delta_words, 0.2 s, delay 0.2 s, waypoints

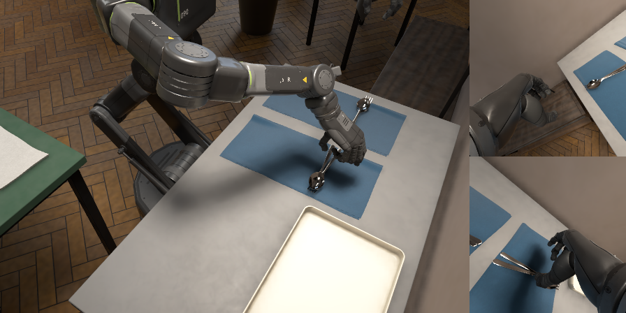R 276 689 607, 0 100 0, 85 0 -53, 51, tips 18 6 122, 17 92 125, 5 53 107, -11 42 93, -20 36 75. L 426 523 1022, 0 100 0, -85 0 53, 39, tips 15 -20 124, 21 -74 125, 4 -74 125, -12 -75 122, -27 -77 109. Base. Camera 767, 1 75 66, 100 -1 0

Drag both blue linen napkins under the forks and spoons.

R right 0 open 45t497482500i504514500m499553518r498562528l491567527 L right 0 tipaway 0 open 1t500500500i500500500m500500500l500500500 B500499500
